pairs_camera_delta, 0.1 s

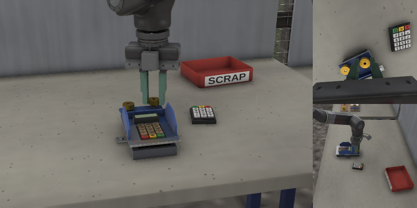R -5 -12 903, 1 93 38, 98 5 -17, 25. Base. Camera 390, -1 -93 -38

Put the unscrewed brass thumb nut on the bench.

position x=-1 y=-1 z=-1 rotation rx=-0.5 ry=-24.8 rz=-10.2 grip=-25 | base forward=+0 left=+0 turn_left=+0.0
